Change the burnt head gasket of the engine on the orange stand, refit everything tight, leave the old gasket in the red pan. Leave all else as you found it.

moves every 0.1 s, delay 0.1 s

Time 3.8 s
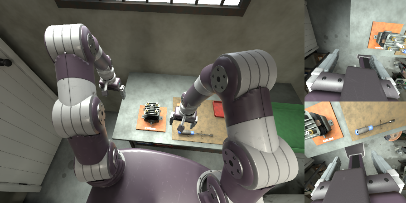C558 R539675324500600499598500479094e544553296 L450664364500600500598500479094e455553319

B526471532
B518480522
B509490511
hold
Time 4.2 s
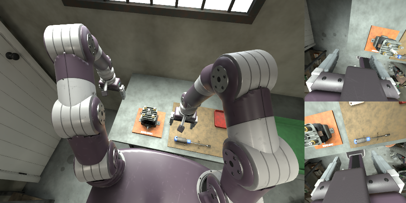C558 R538675324500600499598500479094e543553294 L450664364500600500598500479094e454553318

hold
hold
hold
hold
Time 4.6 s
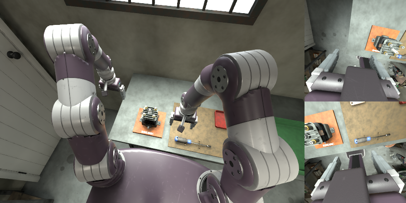C558 R540674325500600500598500479094e546553296 L451664364500600501598500479094e457553320

hold
hold
hold
R492497503500509500460 L496498489
